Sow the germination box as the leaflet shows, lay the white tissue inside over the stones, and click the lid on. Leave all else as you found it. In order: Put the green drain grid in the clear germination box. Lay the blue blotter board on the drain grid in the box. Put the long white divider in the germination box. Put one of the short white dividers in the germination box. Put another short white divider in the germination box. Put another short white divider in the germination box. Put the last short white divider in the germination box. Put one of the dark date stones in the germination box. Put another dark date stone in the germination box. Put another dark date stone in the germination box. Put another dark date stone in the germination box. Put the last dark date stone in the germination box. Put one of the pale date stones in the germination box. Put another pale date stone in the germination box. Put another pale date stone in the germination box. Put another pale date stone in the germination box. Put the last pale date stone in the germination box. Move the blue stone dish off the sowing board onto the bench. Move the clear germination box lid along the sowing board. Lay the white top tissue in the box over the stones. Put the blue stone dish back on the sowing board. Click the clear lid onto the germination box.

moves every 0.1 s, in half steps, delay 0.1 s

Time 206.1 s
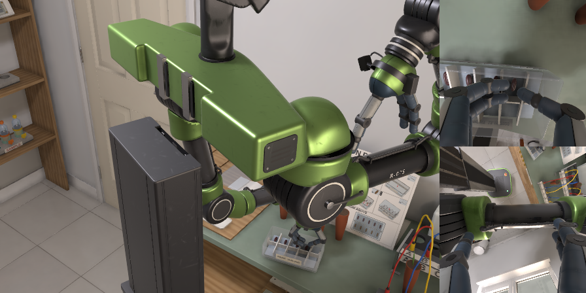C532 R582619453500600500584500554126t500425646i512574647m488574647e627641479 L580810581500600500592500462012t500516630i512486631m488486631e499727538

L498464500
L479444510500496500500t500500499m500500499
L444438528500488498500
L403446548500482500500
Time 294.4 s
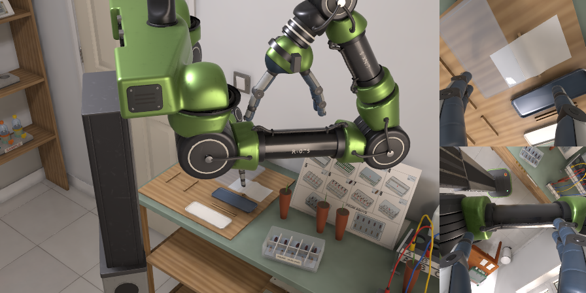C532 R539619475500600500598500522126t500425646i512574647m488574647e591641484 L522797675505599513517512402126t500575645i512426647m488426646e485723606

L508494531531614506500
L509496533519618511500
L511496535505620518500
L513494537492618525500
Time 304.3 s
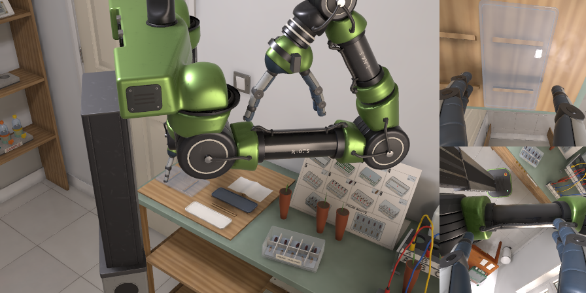C532 R539619475500600500598500522126t500425646i512574647m488574647e591641484 L460802685501600500439500421126t500575646i512426647m488426646e473720617

hold
hold
hold
hold
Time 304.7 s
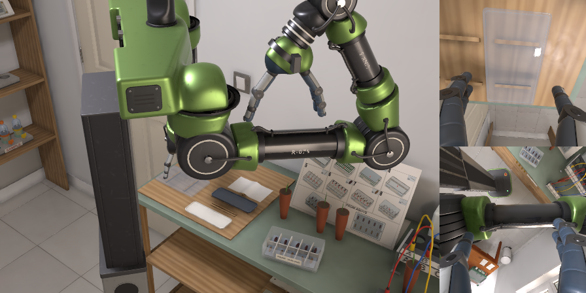C532 R539619475500600500598500522126t500425646i512574647m488574647e591641484 L461799685501600501439502421126t500575645i512426647m488426646e473721614

Lt500499499i500499499m500493497
L498498498t500493502i500506502m500488495
Lt500482505i500512504m500488494
Lt500482505i500512504m500489494
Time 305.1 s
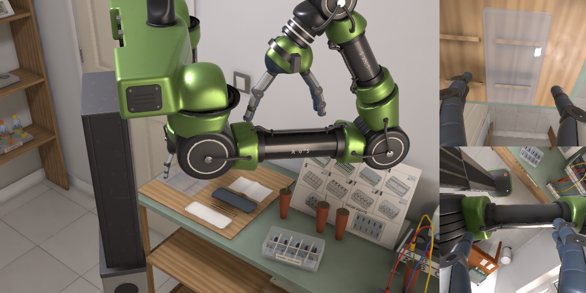C532 R539619475500600500598500522126t500425646i512574647m488574647e591641484 L460799685501600501438501421126t500572646i512428647m488418643e473721614

Lt500482504i500512503m500489493
Lt500482503i500513503m500489493
Lt500485501i500513502m500489492
Lt500488500i500513502m500491493
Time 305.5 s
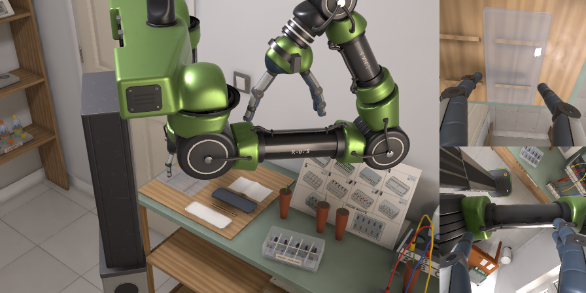C532 R539619475500600500598500522126t500425646i512574647m488574647e591641484 L460799685501600501438501421108t500549651i512443652m488405636e473721614

Lt500492499i500512501
Lt500493499i500510501m500495496
Lt500493498i500508500m500497497
Lt500493498m500497497
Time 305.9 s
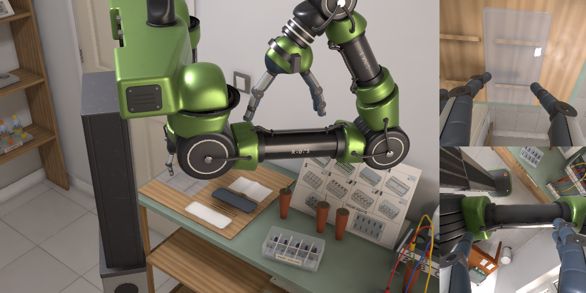C532 R539619475500600500598500522126t500425646i512574647m488574647e591641484 L460799685501600501438501421092t500537650i512458653m488398629e473721614

Lt500494498i500504499m500496496
Lt500494497i500503499
L508498497500504500500t500494497i500503499
L526496496500512500500t500495498i500504499m500498498
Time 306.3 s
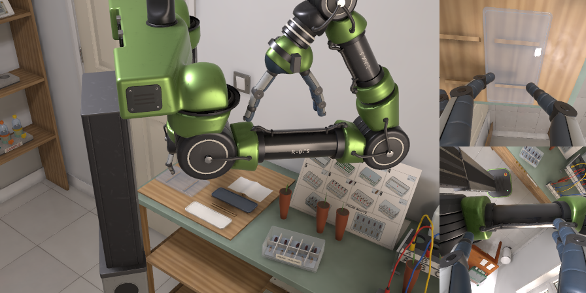C532 R539619475500600500598500522126t500425646i512574647m488574647e591641484 L460799685501600501438501421084t500530647i512462652m488396628e473721614

L554494494500528500500t500497499i500504499
L583492490500542500500i500504499
L611490487500558500500i500504499
L633490484500566500500
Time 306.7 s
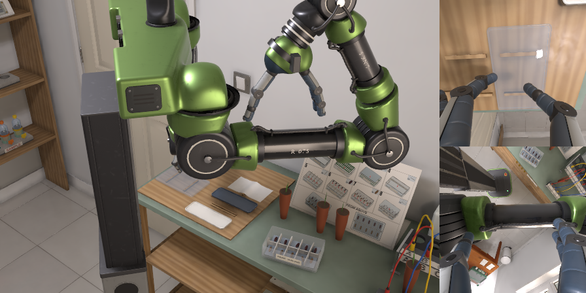C532 R539619475500600500598500522126t500425646i512574647m488574647e591641484 L472798684501600501423501436078t500526646i512467651m488395627e477722611

L645488485500574500500i500503498
L649488482500576500500i500503498
L649488484500576500500i500503498
L649486484500576500500i500504498
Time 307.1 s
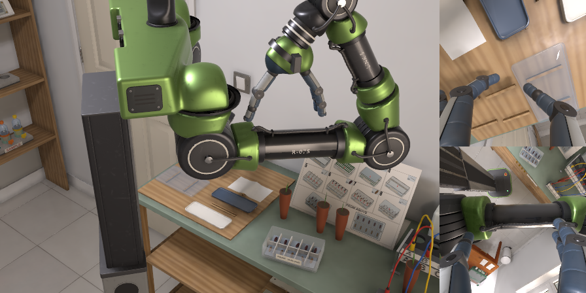C532 R539619475500600500598500522126t500425646i512574647m488574647e591641484 L494796682500600500405500468076t500526646i512471649m488395627e483723607

L643488485500574500500i500504498
L635488486500570500500
L613490487500558500500i500502499
L587492489500544498500
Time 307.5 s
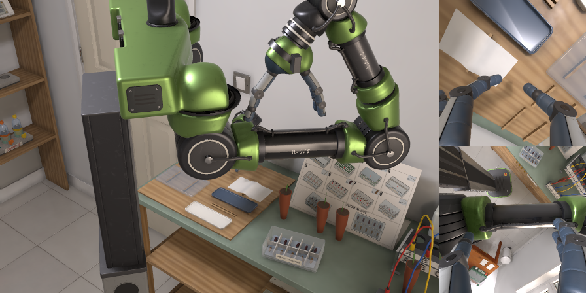C532 R539619475500600500598500522126t500425646i512574647m488574647e591641484 L518795680499600500400499509074t500526646i512474647m488395627e490723606

L556494492500528498500
L528496494500516498500
L510498497
hold
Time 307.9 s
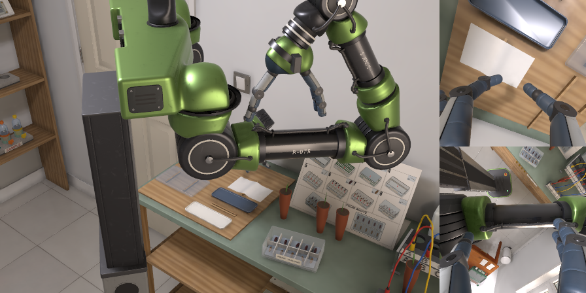C532 R539619475500600500598500522126t500425646i512574647m488574647e591641484 L527794679500600500403500526074t500526646i512475647m488395627e494722605

hold
hold
L498520498m500502501
L496542496
L494568496
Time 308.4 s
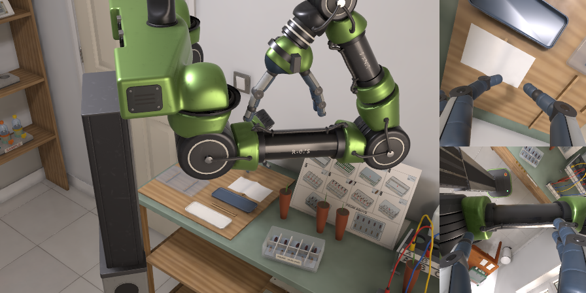C532 R539619475500600500598500522126t500425646i512574647m488574647e591641484 L527795679500600500403500526074t500526646i512475647m488395627e494722606

L492578497m500497498
L492574497
L494560498
L496536498m500499499
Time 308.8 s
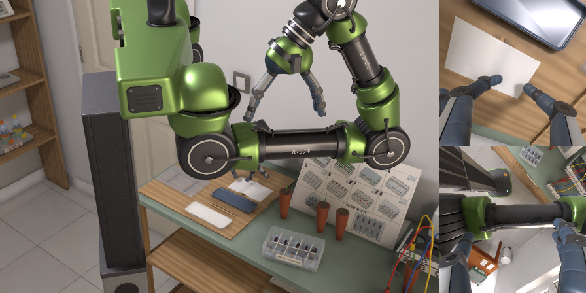C532 R539619475500600500598500522126t500425646i512574647m488574647e591641484 L526807679500600500403500526073t500526646i512475647m488398630e496720608

L498518498
hold
hold
hold
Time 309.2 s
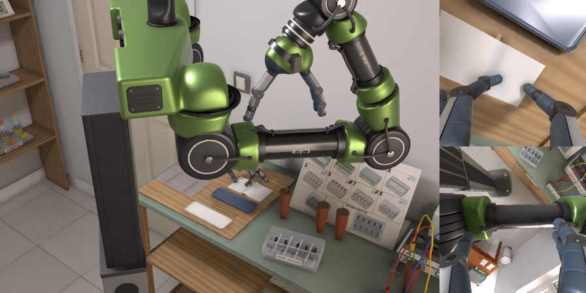C532 R539619475500600500598500522126t500425646i512574647m488574647e591641484 L526811679500600500403500526073t500526646i512475647m488397628e497719610

hold
Lt500486500i500512500
Lt500484500i500515499
Lt500483499i500515498
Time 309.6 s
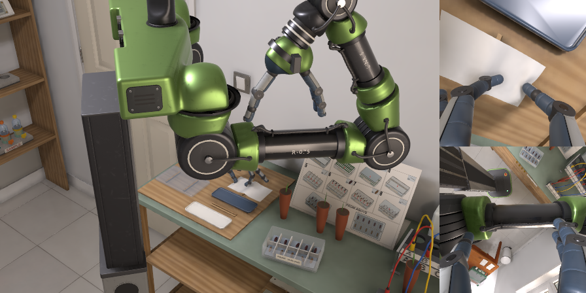C532 R539619475500600500598500522126t500425646i512574647m488574647e591641484 L526811679500600500403500526066t500521646i512479647m488397628e497719610

Lt500482497i500515496
Lt500481495
L500500496t500484495
Lt500498499
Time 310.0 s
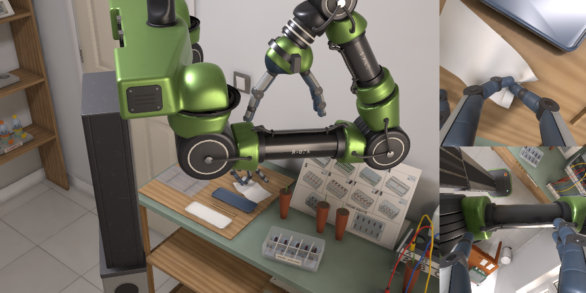C532 R539619475500600500598500522126t500425646i512574647m488574647e591641484 L526812679500600500403500526038t500501643i512493644m488397628e497719610

Lt500504500
Lt500505500
hold
hold
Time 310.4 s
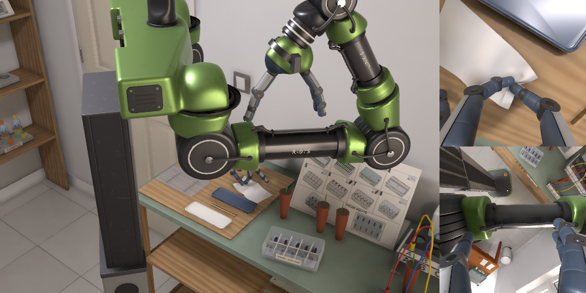C532 R539619475500600500598500522126t500425646i512574647m488574647e591641484 L526812678500600500403500526041t500504643i512495644m488397628e497720610

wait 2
L498496498
L498486498
L500474498
L504454496
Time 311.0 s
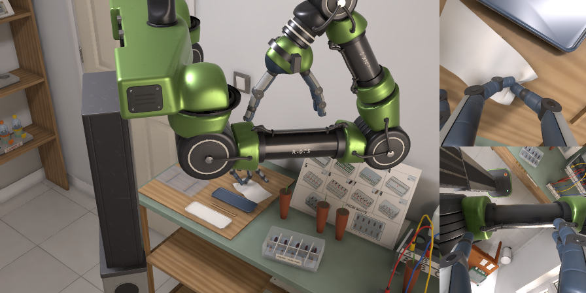C532 R539619475500600500598500522126t500425646i512574647m488574647e591641484 L526811678500600500403500526041t500505643i512496644m488397629e497720610

L507436491
L509424489
L509420489
L509418489500498500500
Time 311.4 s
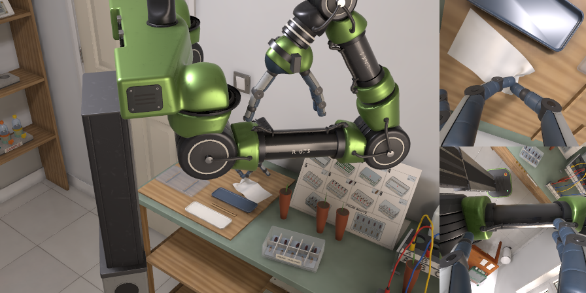C532 R539619475500600500598500522126t500425646i512574647m488574647e591641484 L528801678500600500403500526041t500505643i512496644m488397629e495721606

L511420487
L511426489
L509438489
L504458494
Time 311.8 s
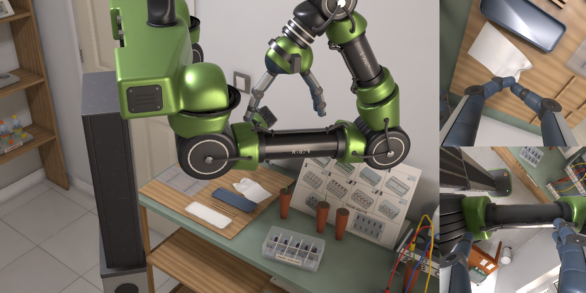C532 R539619475500600500598500522126t500425646i512574647m488574647e591641484 L530788676500600500403500525041t500505643i512496644m488397629e494723603

hold
hold
hold
L498498498
hold
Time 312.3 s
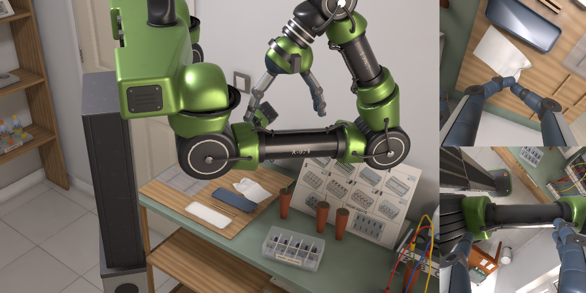C532 R539619475500600500598500522126t500425646i512574647m488574647e591641484 L530784676500600500403500525041t500505643i512496644m488397629e494723603

Lt500518502i500500501
hold
Lt500518502
Lt500510500
Lt500505500
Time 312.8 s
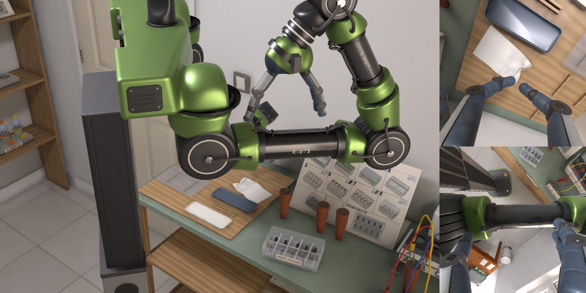C532 R539619475500600500598500522126t500425646i512574647m488574647e591641484 L530784675500600500403500525059t500522646i512495645m488397629e494723603

hold
hold
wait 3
L500516502500506500500
L500538506500512498500
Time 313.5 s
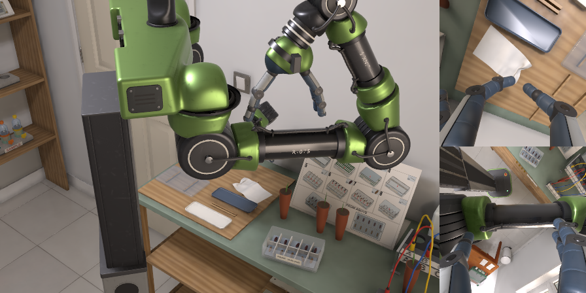C532 R539619475500600500598500522126t500425646i512574647m488574647e591641484 L530784675500600500403500525062t500526645i512495645m488397629e494723603

L501566510500520498500
L499582514500524498500
L499578512500524498500
L499564510500520498500
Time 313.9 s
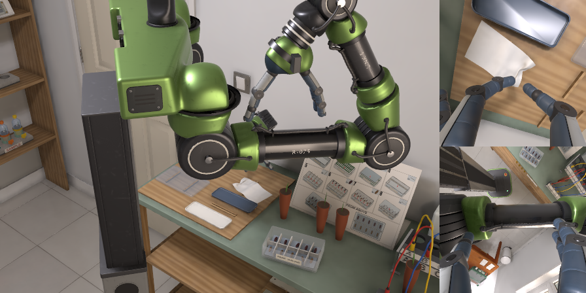C532 R539619475500600500598500522126t500425646i512574647m488574647e591641484 L530797678501600499407501537062t500526645i512495645m488397629e495722605

L500538506
hold
hold
L498500498
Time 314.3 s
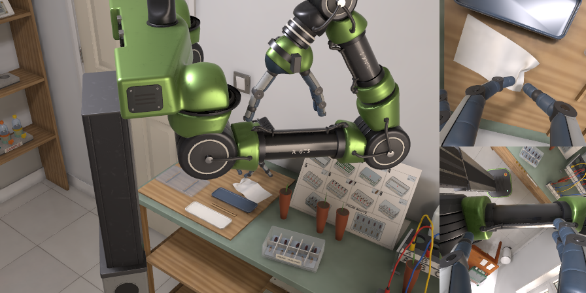C532 R539619475500600500598500522126t500425646i512574647m488574647e591641484 L531802679501600499409501542062t500526645i512495645m488397629e495722606

hold
hold
L491520493502500502500
L487540487502500504500
L485556485502500506500
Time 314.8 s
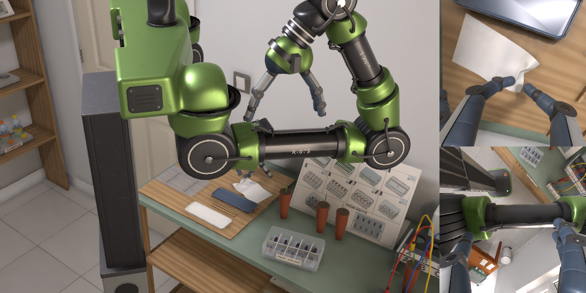C532 R539619475500600500598500522126t500425646i512574647m488574647e591641484 L530804678501600500409501542062t500526645i512495645m488397629e495722606

L489554489
L493536492
hold
hold
